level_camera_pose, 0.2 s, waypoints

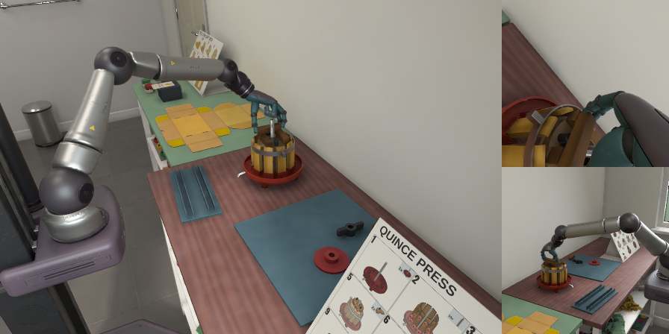R 32 557 1145, 14 93 -35, 93 0 36, 79, tips 16 2 125, 23 96 126, 6 96 125, -10 43 56, -22 42 51. Base. Camera 736, -3 53 85, 100 5 0
R508639536514593465593500536079t500500500i500500500m500500500r500500500l500500500 B500500500

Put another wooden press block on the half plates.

R508640536513593465594500535065t501513501i500493501m500496500
